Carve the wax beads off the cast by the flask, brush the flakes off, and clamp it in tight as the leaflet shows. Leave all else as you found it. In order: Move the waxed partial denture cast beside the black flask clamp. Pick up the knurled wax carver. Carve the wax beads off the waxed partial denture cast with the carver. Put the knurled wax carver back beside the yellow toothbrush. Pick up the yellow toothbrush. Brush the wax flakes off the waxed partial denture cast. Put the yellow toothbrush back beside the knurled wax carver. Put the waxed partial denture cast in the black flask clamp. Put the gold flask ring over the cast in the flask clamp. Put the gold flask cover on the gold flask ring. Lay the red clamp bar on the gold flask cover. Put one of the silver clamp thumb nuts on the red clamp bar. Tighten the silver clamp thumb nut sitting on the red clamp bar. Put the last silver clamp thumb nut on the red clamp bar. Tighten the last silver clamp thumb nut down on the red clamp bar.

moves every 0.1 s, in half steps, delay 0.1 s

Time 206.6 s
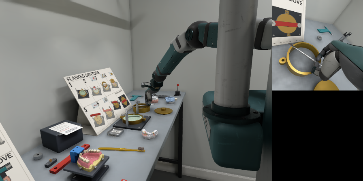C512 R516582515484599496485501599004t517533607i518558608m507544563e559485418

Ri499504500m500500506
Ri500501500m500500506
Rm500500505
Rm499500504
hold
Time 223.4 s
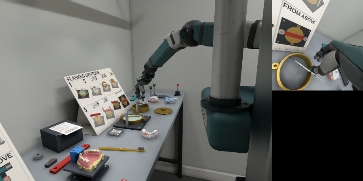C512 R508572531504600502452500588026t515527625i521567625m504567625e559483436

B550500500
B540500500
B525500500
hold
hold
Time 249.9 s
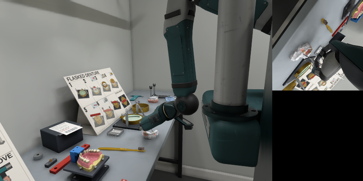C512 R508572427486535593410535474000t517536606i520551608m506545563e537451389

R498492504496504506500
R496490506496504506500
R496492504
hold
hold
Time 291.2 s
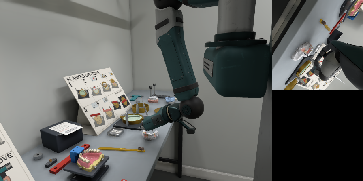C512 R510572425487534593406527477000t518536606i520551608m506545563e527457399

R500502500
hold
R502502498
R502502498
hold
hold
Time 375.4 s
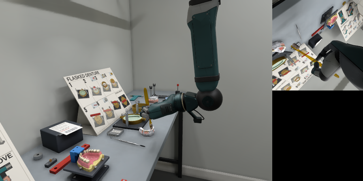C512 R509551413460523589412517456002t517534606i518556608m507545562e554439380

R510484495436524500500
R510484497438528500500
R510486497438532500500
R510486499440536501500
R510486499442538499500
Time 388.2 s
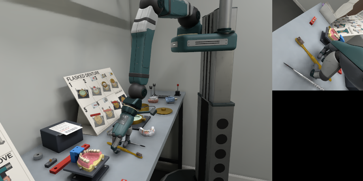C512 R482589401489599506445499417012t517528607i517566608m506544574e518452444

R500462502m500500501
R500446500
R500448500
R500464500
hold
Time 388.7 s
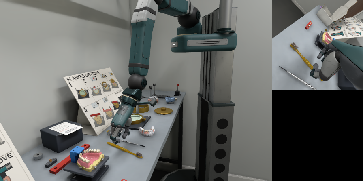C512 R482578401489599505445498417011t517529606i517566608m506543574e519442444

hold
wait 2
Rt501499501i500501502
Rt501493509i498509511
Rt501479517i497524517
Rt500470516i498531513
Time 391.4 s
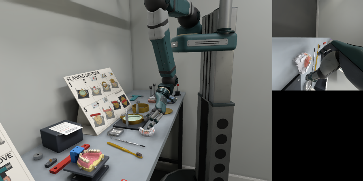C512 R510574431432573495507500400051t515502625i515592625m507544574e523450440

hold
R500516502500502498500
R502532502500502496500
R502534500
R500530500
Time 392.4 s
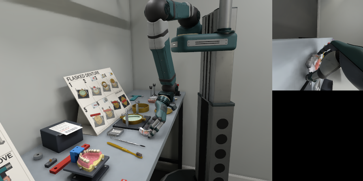C512 R510584432433574496506500400051t515502625i515592625m507544574e523459440

hold
Rt500502499i500494500
hold
Rt500503500i500494500
Rt500505500i500494500
Rt500506500i500494500
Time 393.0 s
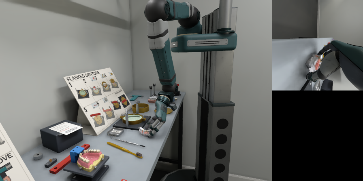C512 R511584432433574496506500400043t515506624i515584625m507544574e523459440

Ri500495500
Rt500504500i500495500
Rt500504500i500501500
Rt500504500i500501500
Rt500504500
Rt500504500
Rt500504500
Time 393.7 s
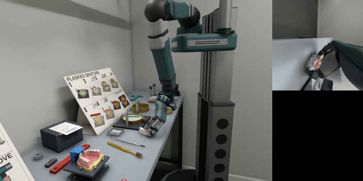C512 R511584432433574496506500400033t515515624i515582625m507544574e523459440

Rt501504500
Rt501504500
hold
Rt501501500i500497500
Rt501505500i501493500m500500497
hold
Rt501507499i500493499m500500497
Rm500500497
Rm500500497
Rm500500497
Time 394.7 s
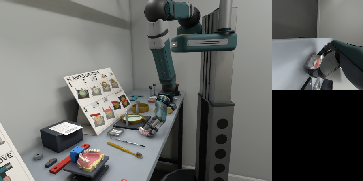C512 R510584432433574496506500400031t515517624i515580625m507544570e523459440

hold
R500500500500502496500i501494500m500500497
R500498498499514480500
R500496494500526464500
R502496494498532458500
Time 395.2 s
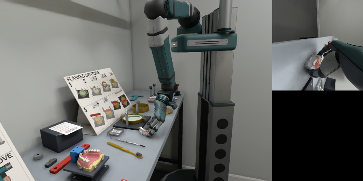C512 R511584431444583501497500400031t513517624i515581625m507544566e522454440

R504496494496534462500
R504496496494532466500
R502498496494532470500
R502498496492532471500
R504500496490534473500
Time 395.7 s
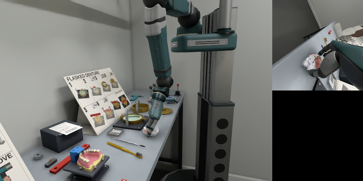C512 R513584430474596509467500406031t513517624i515581625m507544565e522445441

R504500496489534475500
R504500496489532477500
R502500498487532481500
R500500502487532481500
R498502504485532483500
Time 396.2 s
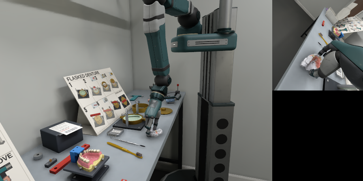C512 R514584430497600503440500420030t513517624i515580625m507544565e521444442

R498502504485532483500
R498502504485532485500
R498502504483532485500
R498502506481534487500i500493500m500501499
R498504506479534487500
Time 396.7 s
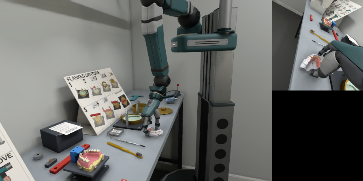C512 R514584430510599487419500441030t513518624i516580625m507544565e519446444

R498504506479532489500
R498504506477532489500
R498506506473534490500
R498506506471534490500
R500508506466532492500
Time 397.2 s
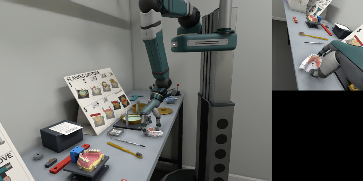C512 R514583430513592462405501468030t514517624i515579626m507545565e517451445

R500508506462532494500
R500510508456534493500
R499510510454532495500t499507499
R500508508470518498500
R498506504488506501500
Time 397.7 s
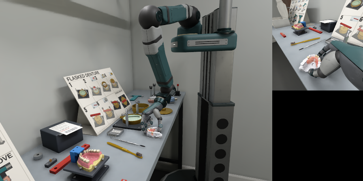C512 R515584431505573431400501494030t515518624i515579626m507545565e517466446

R496504502
hold
Rt498505500i500495500
Rt499502500i500498500
Rt500499500i500501500
Rt500497500i500503500
Rt500494500i500505500
Rt499483500i500512500m500499504
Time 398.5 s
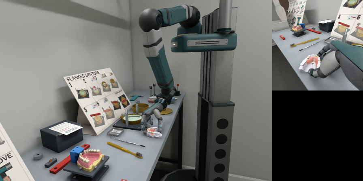C512 R515584431504572431400501495032t516517624i515582626m507545565e517467446

Rt498480500i500509500m500500506
Rt498486499i500505499m500500506
Rt500498500m500500505
Rm500499504
hold
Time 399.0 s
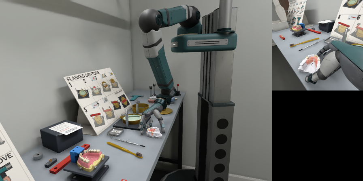C512 R514584431504572431400500495054t515499624i515592625m507544572e516468446

R500500500500500500500t500502500
hold
R500496500
R500472500
R500450500504496502500
R500456498517482517500
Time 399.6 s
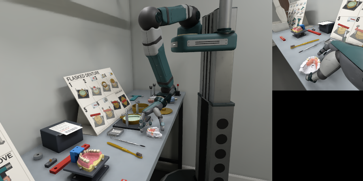C512 R514579431504573432400499494051t515502624i515592625m507543574e516462446

R502474494532466532500
R505488490540456538500
R507494490542452540500
R507496490542452542500
R509496490540450540500
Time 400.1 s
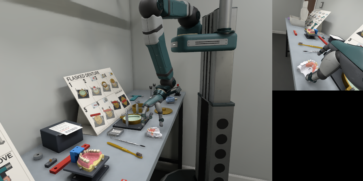C512 R515576430496592461415476453051t515502624i515592625m507543574e518453444

R509496490540450540500
R510498493540450542500
R510498493538450542500
R508498492538450542500
R508500492536448542500
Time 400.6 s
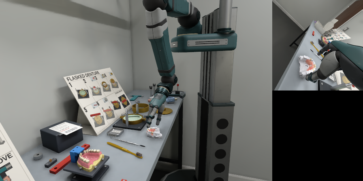C512 R516575429470595488458475413051t515502624i515592625m507543574e523448440

R510500495536448542500
R510500495534450542500
R508500496532454540500
R506502498524464529500
R504502498515476521500
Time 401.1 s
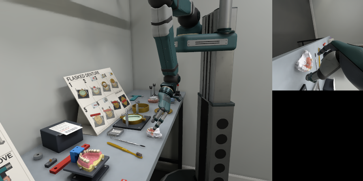C512 R517575428442581495504496400051t515502624i515592625m507543574e527447437

R502500500507488510500
R502500500
hold
hold
R500516502500500500500
R502532502
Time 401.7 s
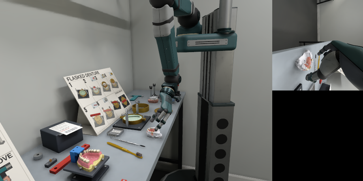C512 R517575428438578494510500400051t515502624i515592625m507543574e528449436

R502536500
R502530500
R502518502
hold
R500500500
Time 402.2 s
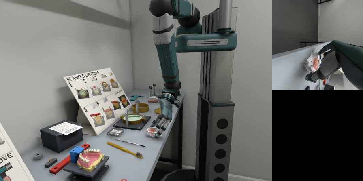C512 R517582428438578494510500400051t515502624i515592625m507543574e528455436

hold
Rt500506500i500494500
hold
Rt500506500i500494500
Rt500505500i500494500
Rt500505500i500494500
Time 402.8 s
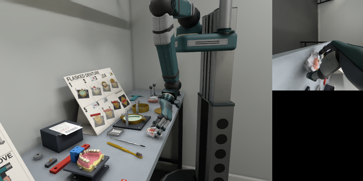C512 R517582428438578494510500400041t515508624i515585625m507543574e528455436

Rt500504500i500494500
Rt500502500i500497500
Rt500507500i500493500m500500498
Rt501513499i501488499m500500497
Rt501514499i501487499m500500497
Rt501515499i501486499m500500497
Rm500500497
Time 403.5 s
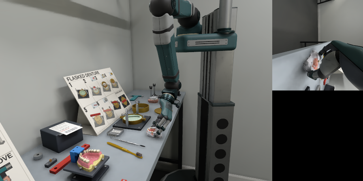C512 R517582428438578494510500400036t515511624i515581625m507543570e528455436

Rm500500497
Rm500500497
hold
Rm500500497
R500496500
R500490500
R500484500m500501498
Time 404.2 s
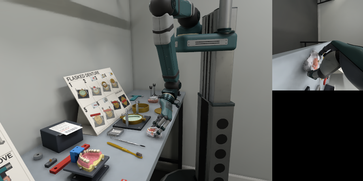C512 R517582428438579494510500400036t515512624i515581625m507544565e528454436

R500480500
R500486500
hold
R500498500500500502500
hold
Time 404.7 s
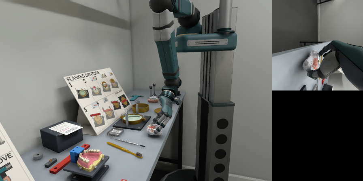C512 R517579428438578494510500400036t515512624i515581625m507545563e528451436

R500500502
R500496502500500500500
R500468500
R496444506500502500500
R474454541500514500500
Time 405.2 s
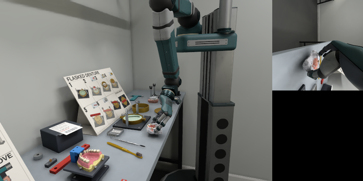C512 R517574428438578494510500400036t515512624i515581626m507545563e528445437

R449478579500528500500t500514498i502486498
R432494602500536500500
R428498608500538500500
R430498608502540500500
R434502604502538500500
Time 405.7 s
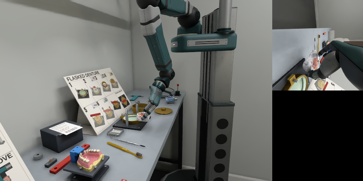C512 R503570451439579511482500402036t515512624i516580625m507545563e509444454

R449512579500530500500
R467520552500518502500
R483516525502508502500
hold
hold
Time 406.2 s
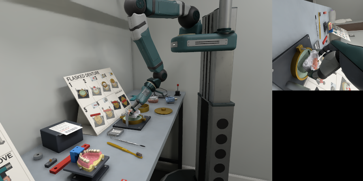C512 R494573466442578522464500407036t515512624i516580625m507545563e501448465

hold
R500504500
R500510500
R500512500
R500512500
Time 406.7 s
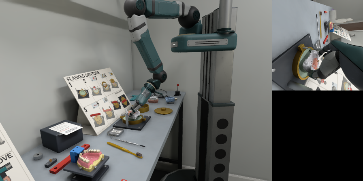C512 R493575466442578523464501407035t515512624i516580625m507545563e501449465

R500512500
R502512500
R500512500
R500512500
hold
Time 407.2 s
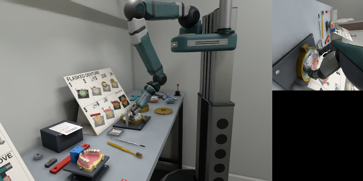C512 R493578466442578523464500407035t514513624i515579625m507545563e501453465

hold
hold
R500500502t503513499i501488499
R498496502
hold
R496500502502498500500
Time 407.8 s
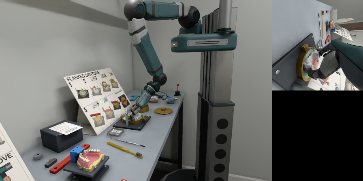C512 R493577466442578523464501407034t515513624i515579625m507545563e501452465

R498502502
R500504502
R500506500500500500500
R500506500
hold
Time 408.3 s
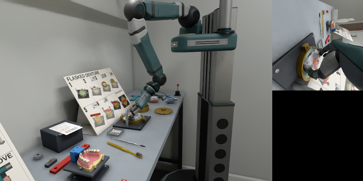C512 R493578466441578523465501406034t514513624i514579625m507545563e501453465

hold
R500500500502498500500
R500498500504496502500
R502500500508492502500
R502500498510490505500
R502502498508492502500
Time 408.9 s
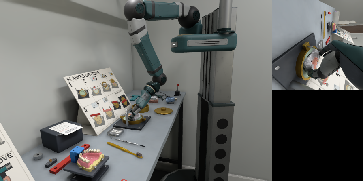C512 R493578466438575524469505405034t516513624i514579625m507545563e501452465

R502506500
R502506500
R502508500500500500500
hold
hold
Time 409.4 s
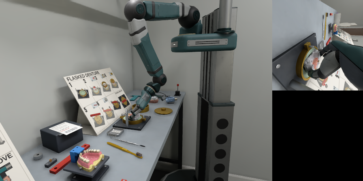C512 R493578466437574524470506405034t515513624i513579625m507545563e501453465

R500498500500502498500
R498490502498502498500
R496490502498502498500
R496494502
R496502502500502500500
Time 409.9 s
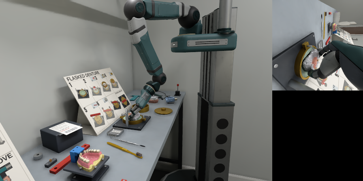C512 R492577466439575524469505405033t515514624i515578625m507545563e501451465

R498508500
R500510500
R502508500500500500500
R502508500
hold
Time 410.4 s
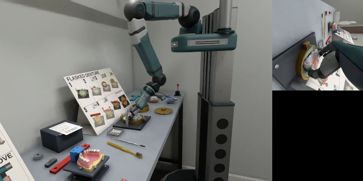C512 R492578466438575524468504405033t515513624i514578625m507545563e501453465

hold
Rt501509499i502491499
Rt500503500i501497500
Rt500499500i500501500
Rt500497500i500503500
Rt500496500i500505500
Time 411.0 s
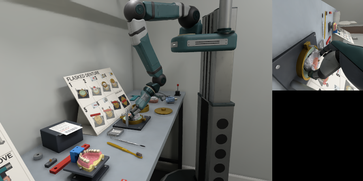C512 R492579466439575524468505405037t514511624i513581625m507545563e501453465

Rt501491500i501510500m500499505
Rt501493500m500500506
Rt501497500i501505500m500500506
Ri501502500m500500506
Ri501501500m500499505
